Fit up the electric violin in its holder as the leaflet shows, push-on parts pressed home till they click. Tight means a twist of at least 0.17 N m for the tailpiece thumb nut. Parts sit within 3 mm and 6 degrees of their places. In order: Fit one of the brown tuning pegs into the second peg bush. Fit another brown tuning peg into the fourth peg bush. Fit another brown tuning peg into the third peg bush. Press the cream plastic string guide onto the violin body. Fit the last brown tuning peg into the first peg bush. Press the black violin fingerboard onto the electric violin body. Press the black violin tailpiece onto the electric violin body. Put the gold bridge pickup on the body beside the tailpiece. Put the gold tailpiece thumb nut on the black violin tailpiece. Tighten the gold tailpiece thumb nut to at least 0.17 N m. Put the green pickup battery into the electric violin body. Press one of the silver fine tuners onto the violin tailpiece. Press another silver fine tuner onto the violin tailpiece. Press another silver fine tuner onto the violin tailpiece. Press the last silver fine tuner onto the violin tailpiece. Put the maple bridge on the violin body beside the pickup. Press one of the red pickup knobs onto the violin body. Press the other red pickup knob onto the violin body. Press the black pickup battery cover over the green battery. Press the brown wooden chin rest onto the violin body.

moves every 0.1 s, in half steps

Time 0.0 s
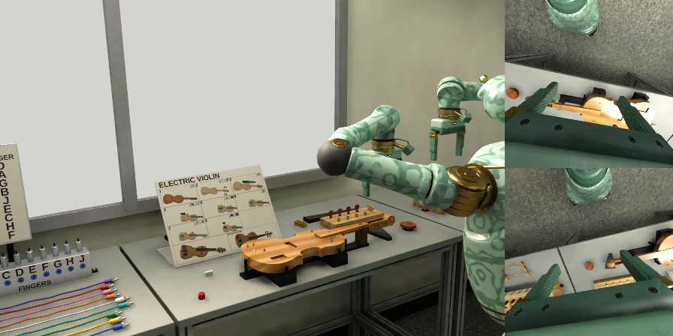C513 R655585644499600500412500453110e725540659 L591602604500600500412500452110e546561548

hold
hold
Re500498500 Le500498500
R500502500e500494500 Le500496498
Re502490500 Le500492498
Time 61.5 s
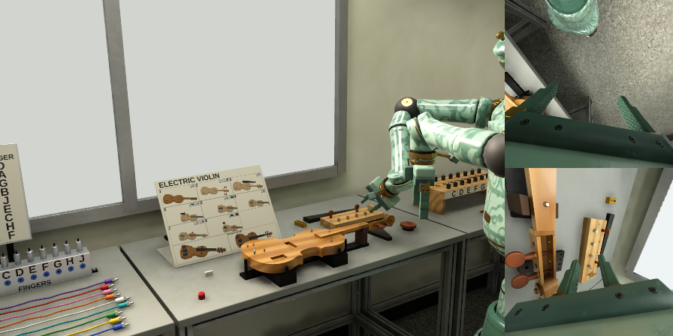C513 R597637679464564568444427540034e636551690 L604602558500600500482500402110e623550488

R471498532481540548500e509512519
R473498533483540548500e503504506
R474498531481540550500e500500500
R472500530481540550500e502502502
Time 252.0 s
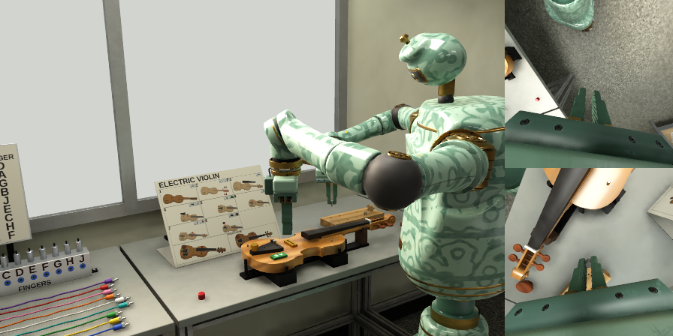C513 R562631673500600500401500515010e632557692 L511591499500600500488500401013e550548438

R422494408500468502500e397494498
R424500409498468502500
R422500408498466500500
R422500408500468500500
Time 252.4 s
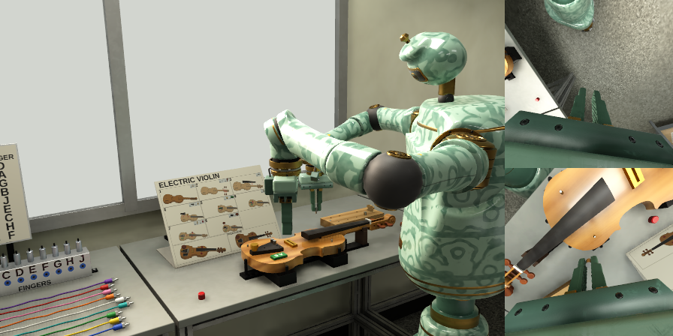C513 R545631653500600500400500491010e609557689 L511591499500600500488500401013e550547438

R422500408500468502500
R422502408500468502500
R422504408500470502500
R424504409500472502500
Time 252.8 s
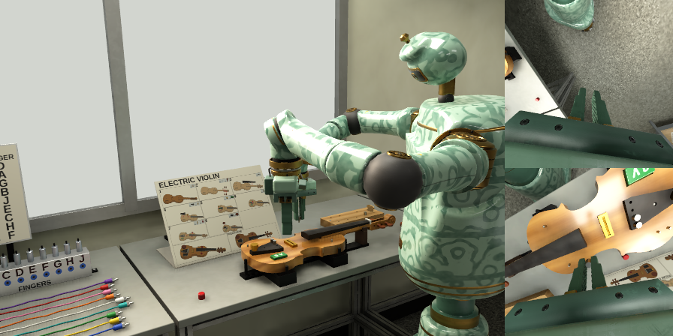C513 R528632633500600500405500469010e585558679 L511591499500600500488500401013e550547438

R426504411498474500500
R431504418498478500500
R437508427500482502500
R451516443499488504500
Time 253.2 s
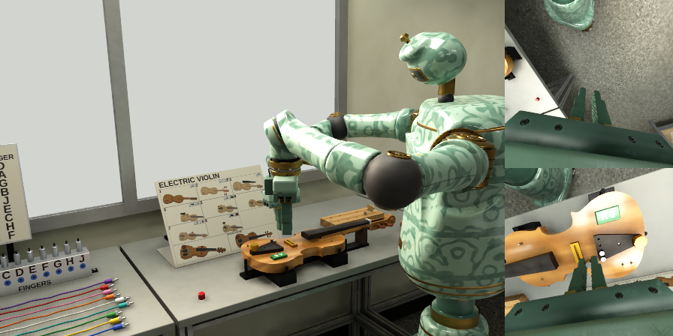C513 R516633618501600500411501455010e568560664 L511591498500600500488500401013e550547438

R465522459500492502500
R483524479
R495520495500498502500
R500514502
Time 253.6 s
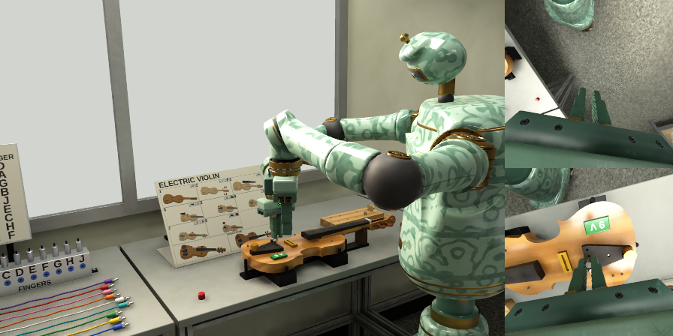C513 R511638612500600500412500452010e564563657 L511591499500600500488500401013e550547438

hold
hold
hold
R502500500
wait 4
R500500502
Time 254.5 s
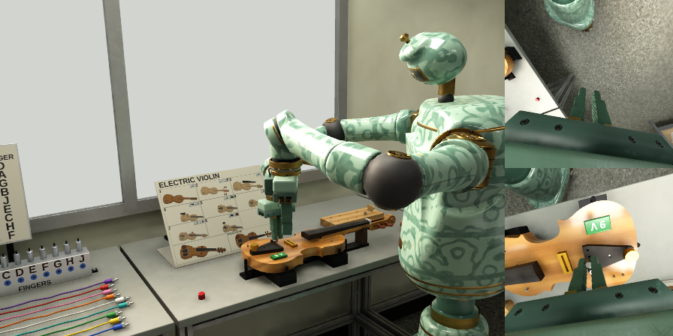C513 R511639612500600500412500452010e564563657 L511591498500600500488500401013e550547438

R500502502500502500500
R500504502
R500504500498502502500
R500504500
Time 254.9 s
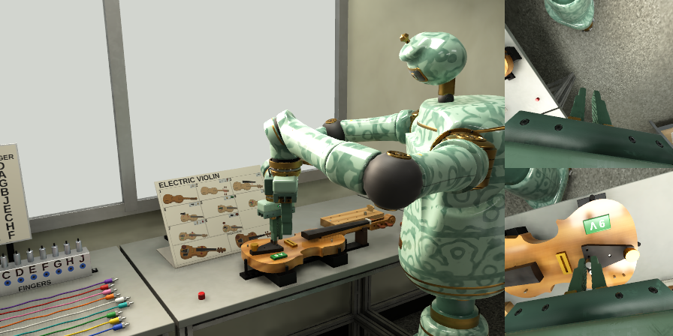C513 R511640613499600499412499453010e564564658 L511591498500600500488500401013e550547438

R502506500
R502510500
R502512500
R502512500
